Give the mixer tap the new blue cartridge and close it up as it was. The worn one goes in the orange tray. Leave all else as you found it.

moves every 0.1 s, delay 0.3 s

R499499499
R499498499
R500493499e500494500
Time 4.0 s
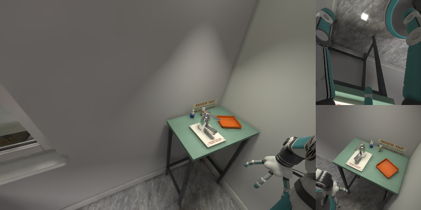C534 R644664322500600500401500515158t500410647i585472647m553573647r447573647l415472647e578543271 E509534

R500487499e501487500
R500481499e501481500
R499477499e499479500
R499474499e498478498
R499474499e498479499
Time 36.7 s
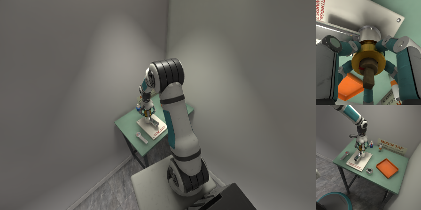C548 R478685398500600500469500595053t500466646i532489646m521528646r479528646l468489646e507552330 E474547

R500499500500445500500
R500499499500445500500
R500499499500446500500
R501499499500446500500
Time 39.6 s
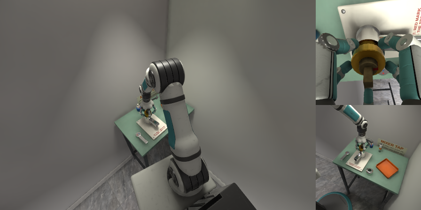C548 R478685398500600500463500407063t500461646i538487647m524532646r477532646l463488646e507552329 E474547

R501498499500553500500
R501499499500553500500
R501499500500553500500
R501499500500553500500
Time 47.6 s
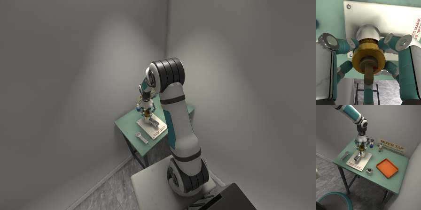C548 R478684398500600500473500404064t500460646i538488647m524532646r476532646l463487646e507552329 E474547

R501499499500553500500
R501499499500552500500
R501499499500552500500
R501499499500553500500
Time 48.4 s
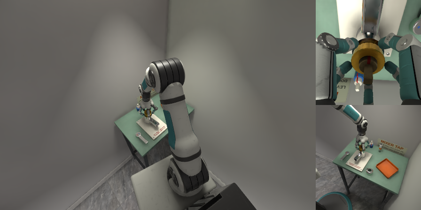C548 R478684398500600500404500527064t500460646i538488647m524533646r477533646l462488646e507552329 E474547

R501499499500553500500
R501499499500553500500
R501499499500553500500
R501499499500550500500
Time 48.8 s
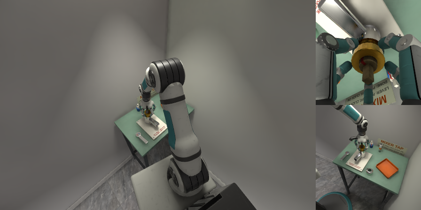C548 R478684398500600500442500582064t500460646i538488647m524533646r477533646l462488646e507552329 E474547

R502499499500543500500
R502499500500532500500
R501499500500517500500
hold
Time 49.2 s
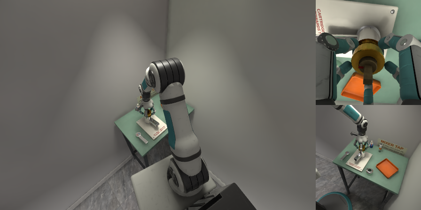C548 R478684398500600499524500597064t500460646i538488647m524533646r477533646l462488646e507552329 E474547

hold
Ri499500500
R502499499501499500500t500504500i496501500m498497500r502497500l504501500
R502499499501498500500t500505500i495501500
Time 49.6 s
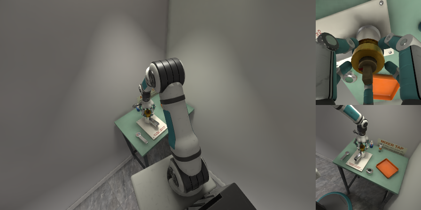C548 R478684398500600499544501590064t500460646i538488647m524533646r477533646l462488646e507552329 E474547

R501499499500496500500i495502500m498497500l504502500
R501499499500485500500t500505500i495502500m498497500r502497500l504502500
R501499499500472500500t500499500i499500500m498497501r502497501l505502500
R502498499500460500500t500499500r500501501l499500500
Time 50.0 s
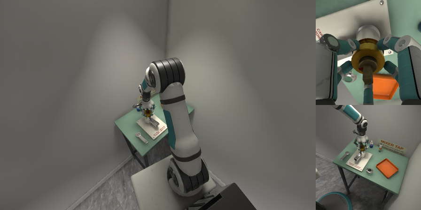C548 R478684398500600500542500591058t500464647i534489647m522530646r478530646l465488647e507552329 E474547

R502498500500452500500t500503499i495501498m498497499r502497499l504501498
R501499500500448500500t500509497i489504496m495492496r506492496l510504496
R501499499500447500500t500513496i483505494m491488494r509488494l516506494
R501499499500447500500i483505494r509488495l516506494
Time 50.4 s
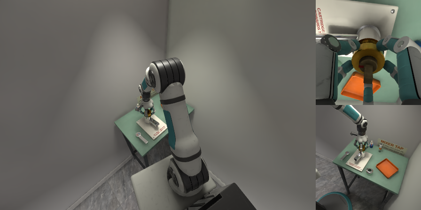C548 R478683398500600500497500600057t500463647i534489647m521529647r478530647l465488647e507552328 E474547

R501498500500447500500
R501498500500447500500l516505494
R501498500500447500500m492488495r508488495
R501498500500447500500
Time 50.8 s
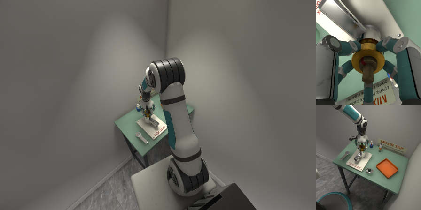C548 R478683398500600500428500569053t500466646i532490646m520528646r479528646l467489646e507551328 E474547

R501498500500447500500
R501498500500447501500
R501498500500447501500
R501497500500448500500
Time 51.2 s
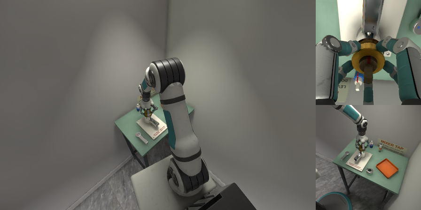C548 R478683398501600500400501497053t500466646i532490647m520528646r480528646l467489646e507552329 E474547

R500497499500448500500
R500497499500447500500
R501497499500447501500
R501497499500449501500
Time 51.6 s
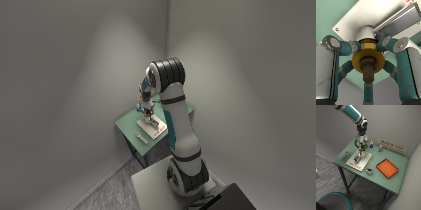C548 R478683398500600500431500428053t500466646i533490647m520528646r480528646l467489646e507552328 E474547

R501497499500457500500
R501497499500468500500
R501497499500483500500i483503493l515505494
hold
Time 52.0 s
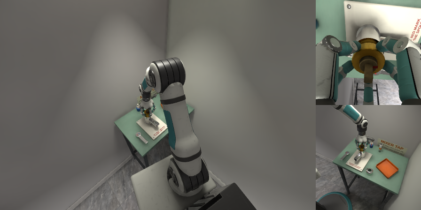C548 R478683398500600500500500400053t500466646i533490647m520528646r480528646l467489646e508551328 E474547

hold
Rt500510496i485503494m493489495r507489495l514505495
Rt500505498i493502497m497495498r503495498l506502498
R501497499500501501500t500499500i500501500m500501500r499500500l500499500
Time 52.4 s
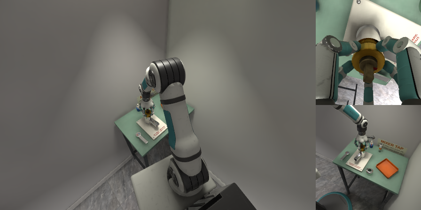C548 R478683398500600500521500402053t500466646i532490647m520528646r480528646l467489646e508551328 E474547

Ri501500500
R501498499500501500500t500499500m500501500r499500500l499500500
R501499499500504500500i500499500r500501500l499500500
R501500499500515500500t500498500i501499500m501501500r499502500l498500500
R501500499500528500500t500496500i505498500m503504500r497504500l496499500
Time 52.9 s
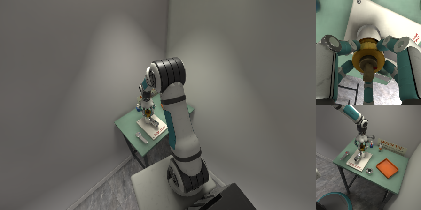C548 R478683398500600500520500402056t500464647i534490647m521530647r479530647l465488647e508551328 E474547

R501500499500541500500t500496500i506498499l497499500
R501499499500549500500i503499500r498502500
R501499499500552500500i501500500m501501500
R501499499500553500500
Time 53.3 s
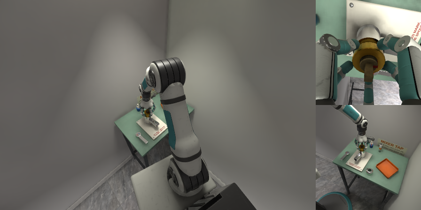C548 R478683398500600500491500400062t500461647i537488647m523532647r477532647l463488647e508551328 E474547

R501500499500553500500
R502500499500553500500
R502499500500553500500
R501499500500553500500
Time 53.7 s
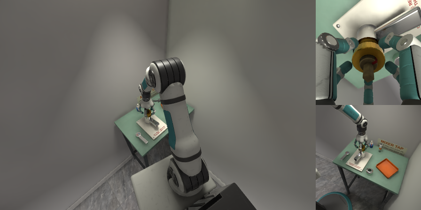C548 R478683398500600500424500436066t500460647i539488647m524533647r476533647l462488647e508551328 E474547

R501499499500553500500
R501500499500553500500
R501499499500553500500
R501499499500553500500
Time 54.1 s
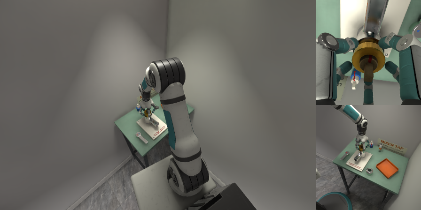C548 R478683398500600500402500519066t500460647i539488647m524533647r476533647l462488647e507551328 E474547

R502499499500553501500
R502500499500553501500
R501500500500553500500
R501499500500553500500
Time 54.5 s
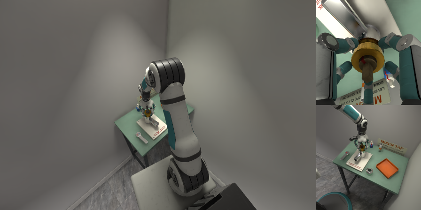C548 R478683398500600500444500583066t500460647i539488647m524533647r476533647l462488647e508551328 E474547

R501499499500553500500
R502499499500553500500
R501499499500553500500
R501499499500553500500
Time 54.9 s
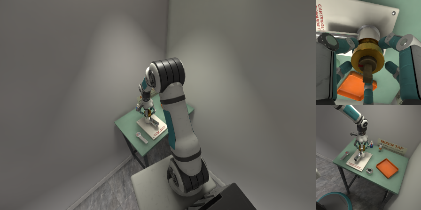C548 R478683398500600500510500600066t500460647i539488647m524533647r476533647l462488647e507552328 E474547

R501500499500553500500
R502500499500553500500
R502499500501553500500
R501499499501553500500
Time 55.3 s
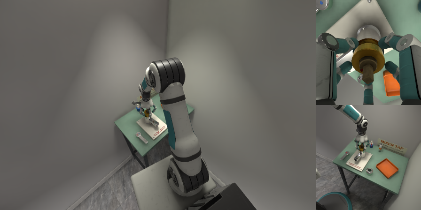C548 R478683398500600499578500563066t500460647i539488647m524533647r476533647l462488647e507552329 E474547

R501499499500553500500
R501499499500553500500
R501500500500553500500
R501500499500547500500
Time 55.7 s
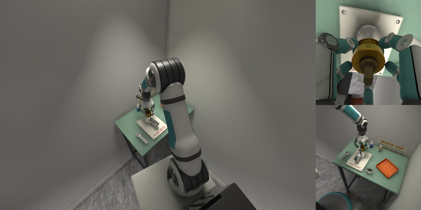C548 R478683398500600500598500479066t500460647i539488647m524533647r476533647l462488647e507552329 E474547

R502499499500539500500
R502499499500525500500
hold
hold
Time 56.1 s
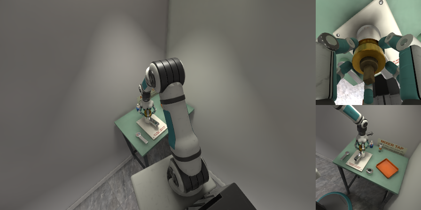C548 R478684398500600500567500426066t500460647i539488647m524533647r476533647l462488647e507552329 E474547

Rt500501500i498500500m499499500r500499500l501500500
Rt500504500i495501500m497496500r502496500l504501500
R501498499500498500500t500505500i494502500m497495500r503496500l505502500
R501498499500496500500t500505500i494502500m497495500r503496500l505502500
R501499499501485500500t500505500i494502500m497495500r503496500l505502500
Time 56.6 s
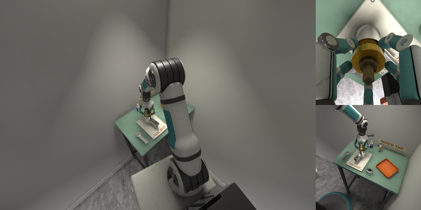C548 R478684398500600500555500417064t500461647i537488647m523532647r476532647l463488647e508552329 E474547

R501499499500472500500t500501500i499500500m499499500r503496500l501500500
R501499499500459500500t500503499i495501498m497496498r502497499l504501498
R501499499500451501500t500507497i489503495m494491496r506493496l510503496
R501499499500448501500t500512496i483505493m490487494r509488494l516506494
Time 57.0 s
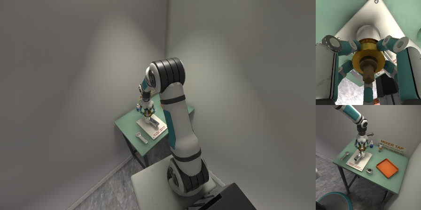C548 R478683398500600500572500431055t500464647i534489648m521529647r479529647l466489647e507552328 E474547

R501498500500447500500t500512496i483505493m490486494r509487494l517506494
R501498500500447500500t500511496l516505494
R501498499500447500500
R502499499500447500500
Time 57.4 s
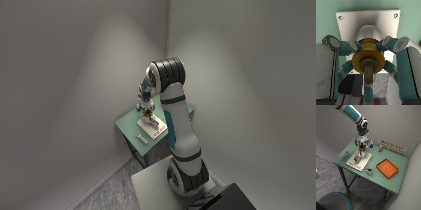C548 R478683398500600500600500499053t500466647i532490647m520528647r480528646l467490647e507552328 E474547

R501499499500447500500
R501498500500447500500
R501498500500447500500
R501498499500447501500
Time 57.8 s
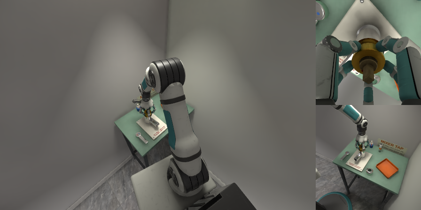C548 R478683398500600500571500570053t500466647i532490647m520528647r479528646l467489647e507551328 E474547

R501498499500447501500
R501498500500447500500
R501499500500447500500
R501499499500447500500
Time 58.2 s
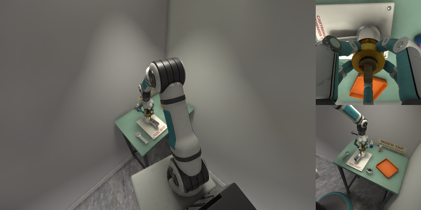C548 R478683398500600500500500600053t500466647i532490647m520528647r479528646l467489647e508551328 E474547

R502498499500447500500
R501498499500446500500
R501499499500447500500
R501499499500447500500
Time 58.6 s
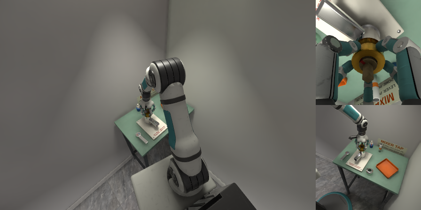C548 R478683398500600500429500570053t500466647i532490647m520528647r479528646l467489647e508551328 E474547

R501498500500447500500
R501498500500447500500
R501498499500447500500
R501498499500447500500
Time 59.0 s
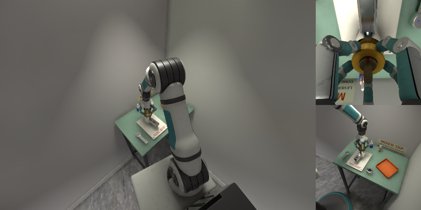C548 R478683398500600500400500509053t500466647i532490647m520528647r479528646l467489647e508551328 E474547

R501499499500447501500
R502499499500447501500
R502498499500447500500
R501498499500447500500
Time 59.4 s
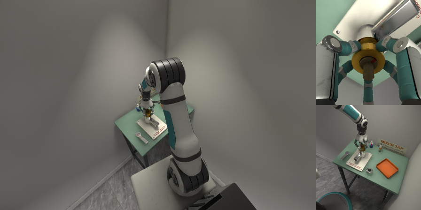C548 R478682398500600500424500435053t500466647i532490647m520528647r479528646l467489647e508551328 E474547

R501498500500452500500
R501499499500461500500
R501499499500475501500
hold
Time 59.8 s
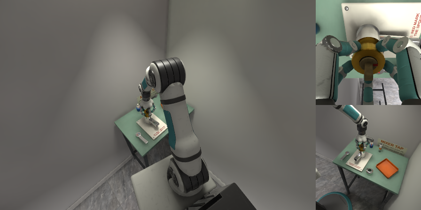C548 R478682398500600500491500400053t500466647i532490647m520528647r479528646l467489647e508551328 E474547

hold
R502492499
R502484499
R501474499
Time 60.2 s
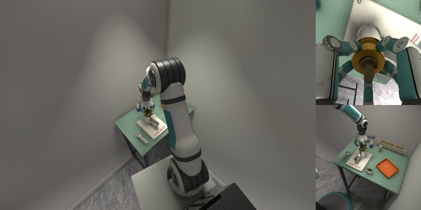C548 R478682398500600500521500402053t500466647i532490647m520528647r479528646l467489647e508551328 E474547

R501468499
R499465499
R495467497
R481477493500503500500
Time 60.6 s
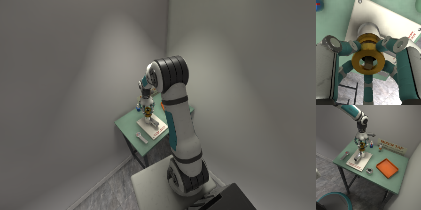C548 R478673398500600500521500402053t500466647i532490647m520528647r479528646l467489647e510547323 E474547

R466487489500506500500i485505494r508487494
R455495486500510500500
R449499484500513500500
R449503483500514500500
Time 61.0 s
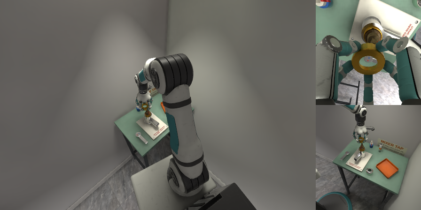C548 R472663396500600500518500402053t500466647i532490647m520528647r479528646l467489647e510545319 E474547

R453507484500514500500
R462518487500513501500
R471530490500512501500
R482543493500513501500
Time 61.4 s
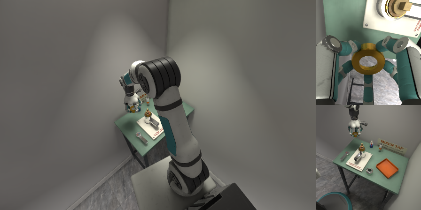C548 R451664389500600500499500400053t500466647i532490647m520528647r479528646l467489647e502547318 E474547

R491551496500514501500
R498555498500514500500
R501555499500514500500
R502554499500512501500
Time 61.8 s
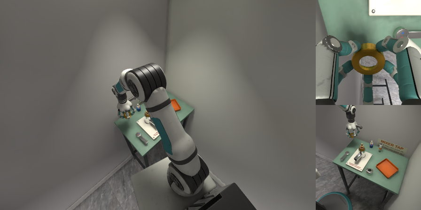C548 R439679385500600500480500402053t500466647i532490647m520528647r479528646l467489647e492553322 E474547

R502553499501510501500
R502545500501506500500
R502535499
R502522499
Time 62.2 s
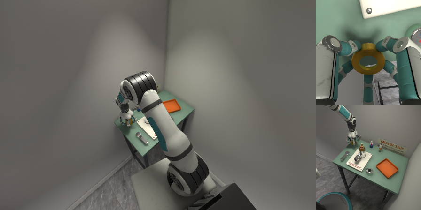C548 R439704385500600499461500408053t500466647i532490647m520528647r479528646l467489647e485565330 E474547

R502511499
R502503500500500501500
R502501499
hold
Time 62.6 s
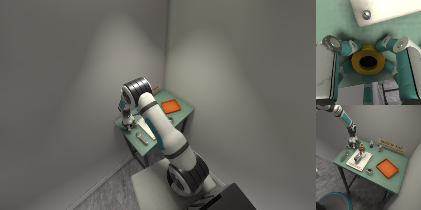C548 R439718385501600500458500409053t500466647i532490647m520528647r479528646l467489647e481575335 E474547

hold
Rt500506498i492502498m495493497r504493498l508503497
R502500499500499500500t500499500i499500500m500499500r500499500l501500500
Ri501500500m500501500r500501500l499500500
R502500499m500501500r500501500
Rt500499500i501500500m501501500r500501500
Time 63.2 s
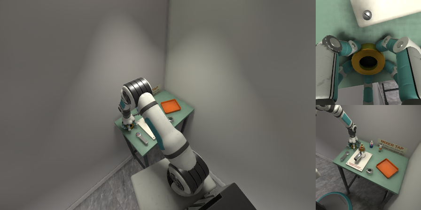C548 R438718385500600500458500409053t500465647i533490647m520528647r479528646l467489647e480576336 E474547

Rr499501500l499500500
Rt500495500i505498500m503504500r497504500l496498500
R502498499t500494500i507497500m504505500r496506500l493497500
R501494499r497504500l495498500
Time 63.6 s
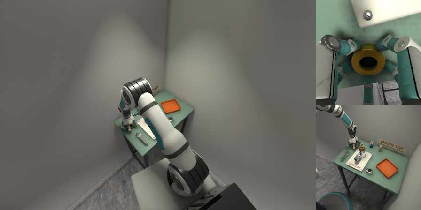C548 R438718385500600500459500409057t500464647i534489647m521530647r478530647l465489647e480576335 E474547

R501488499i503499500
R501476500500501500500
R502464500500502500500
R502453500500506500500
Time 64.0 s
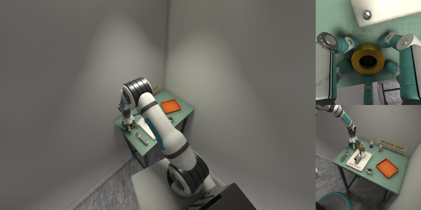C548 R438716385500600500459500409069t500458647i541487647m525534647r475535647l459486647e481574335 E474547

R502448499500511500500
R501446499500514500500
R502446499499514500500
R505446501499515500500
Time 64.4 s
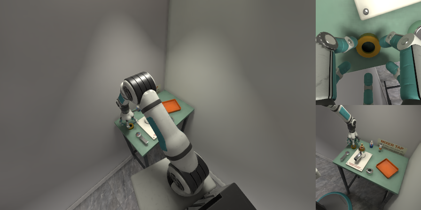C548 R438697385500600501451500413069t500457647i541487647m525535647r475535647l459486647e486563329 E474547

R509448503500515500500
R517454505500514500500
R526462507499513499500
R536475510499513499500
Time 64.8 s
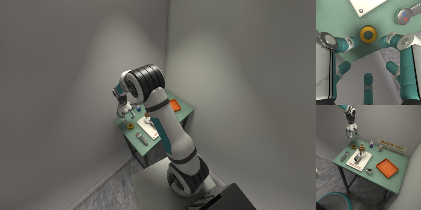C548 R440677385500600500435500424069t500457647i541487647m525535647r475535647l459486647e491555323 E474547

R544486513500514500500
R549494514500514500500
R551498515500514500500
R549502514500514500500
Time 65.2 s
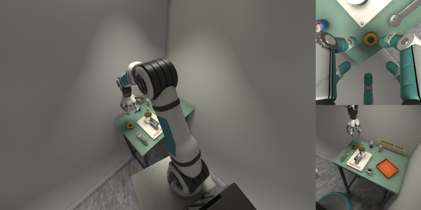C548 R454663390500600500419500441069t500457647i541487647m525535647r475535647l459486647e502546318 E474547

R544505512500512500500
R531513508500508499500
R518521505500504499500
R507531502
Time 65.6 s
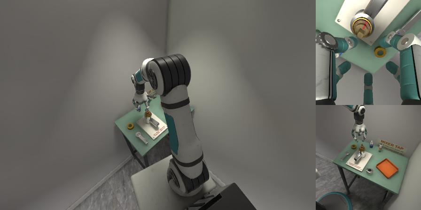C548 R474664396499600500409499459069t500457647i541487647m525535647r475535647l459486647e510545319 E474547

R502535500
R501528498
R501516498501500500500
R501507498
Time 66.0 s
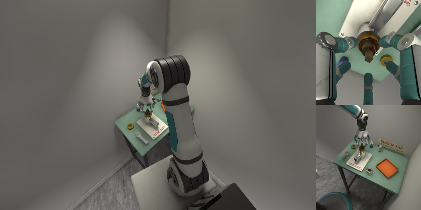C548 R478676398500600499407500462069t500457647i541487647m525535647r475535647l459486647e509549326 E474547

hold
hold
hold
Rt500504500i496501500m497497500r502497500l504502500
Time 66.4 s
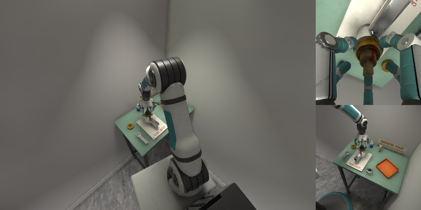C548 R478681398500600500407500462069t500457647i541487647m525535647r475535647l459486647e508551327 E474547

R502499500500501500500t500505500i494502500m497495500r503496500l505502500
Rt500505500m497495500r503496500l505502500
Rt500505500i494502500m497495500r503496500l505502500
R501499499t500505500i494502500m496495500r503496500l505502500
Rt500505500i494502500r503496500l505502500
Rt500505500i494502500m496495500r503496500l506502500
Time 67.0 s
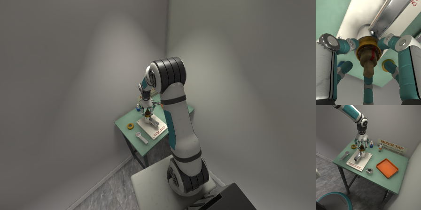C548 R478681398500600500407500463060t500462647i536488647m522530647r477531647l464488647e508551327 E474547

Rt500505500i494502500m496495500r503496500l506502500
Rt500505500i494502500m496495500r503496500l506502500
Rt500505500i494502500m496495500r503496500l506502500
Rt500505500i494502500m496495500r503496500l506502500
